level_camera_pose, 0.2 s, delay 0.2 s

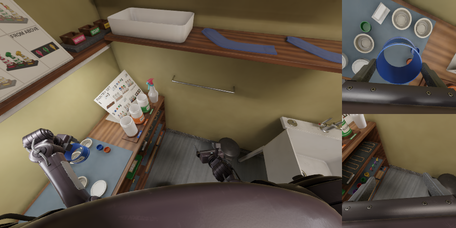R 200 663 260, -9 62 78, 99 0 12, 104. L -548 628 217, -11 99 10, 4 -10 99, 96. Base. Head -7 53. Camera 1649, 0 80 61, 100 0 0
R550666315491562578599500512104 L363657304489599510504490599096 B500500500 E500500

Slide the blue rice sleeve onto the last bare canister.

L380650322492599511479488597093
